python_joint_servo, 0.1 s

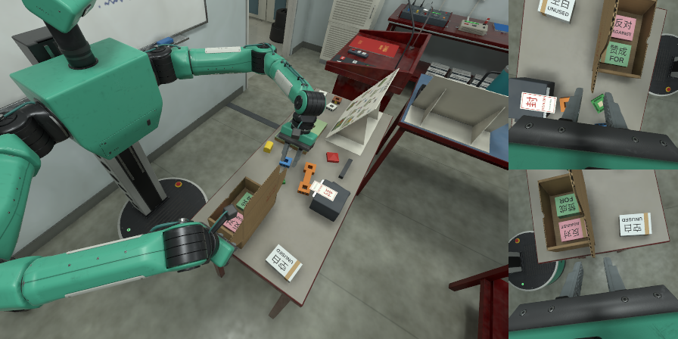R joints 90 37 -85 84 -72 75 -44, 670 -121 223, 0 45 -89, 100 -1 -1, 34. L joints 92 44 -86 83 105 -85 -51, 672 232 228, 0 -31 -95, -100 1 0, 34. Torso joints 615. Base. Camera 847 -276 826, -33 53 -78, 83 56 3
right.servo_j([1.575, 0.641, -1.489, 1.467, -1.253, 1.309, -0.763])
right.gripper.move(0.034)
left.servo_j([1.608, 0.767, -1.495, 1.447, 1.831, -1.476, -0.894])
left.gripper.move(0.034)
torso.move(0.615)
base.move(0.000, 0.000, 0.000)

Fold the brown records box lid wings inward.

right.servo_j([1.549, 0.625, -1.500, 1.472, -1.275, 1.278, -0.752])
left.servo_j([1.578, 0.759, -1.500, 1.455, 1.811, -1.446, -0.886])
